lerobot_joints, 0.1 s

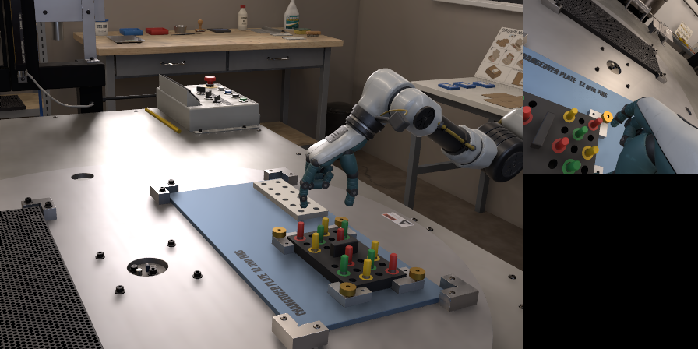R joints 36 21 83 3 -85 24, 584 -424 97, 0 0 -100, 86 -51 0, 47, tips 15 4 124, 15 89 126, 6 43 74, -10 40 66, -21 40 59. Torso joints 406. Base. Camera 1425 316 533, -64 -70 -33, -75 67 4
{"j1.pos": 36.1, "j2.pos": 20.7, "j3.pos": 83.0, "j4.pos": 2.8, "j5.pos": -85.1, "j6.pos": 24.0, "grip.pos": 49, "thumb_x.pos": 14.7, "thumb_y.pos": 4.4, "thumb_z.pos": 124.0, "index_x.pos": 14.8, "index_y.pos": 89.3, "index_z.pos": 125.5, "middle_x.pos": 6.4, "middle_y.pos": 43.3, "middle_z.pos": 74.1, "ring_x.pos": -9.8, "ring_y.pos": 39.9, "ring_z.pos": 65.9, "little_x.pos": -21.0, "little_y.pos": 39.6, "little_z.pos": 59.2, "t1.pos": 405.7, "forward.pos": 0.0, "left.pos": 0.0, "turn_left.pos": 0.0}

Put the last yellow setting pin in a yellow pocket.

{"j1.pos": 35.6, "j2.pos": 25.8, "j3.pos": 90.8, "j4.pos": 7.9, "j5.pos": -92.5, "j6.pos": 24.5, "grip.pos": 49, "thumb_x.pos": 14.7, "thumb_y.pos": 4.5, "thumb_z.pos": 124.0, "index_x.pos": 14.8, "index_y.pos": 89.5, "index_z.pos": 125.5, "middle_x.pos": 6.4, "middle_y.pos": 43.3, "middle_z.pos": 74.2, "ring_x.pos": -9.8, "ring_y.pos": 39.8, "ring_z.pos": 65.9, "little_x.pos": -21.1, "little_y.pos": 39.6, "little_z.pos": 58.9, "t1.pos": 405.7, "forward.pos": 0.0, "left.pos": 0.0, "turn_left.pos": 0.0}
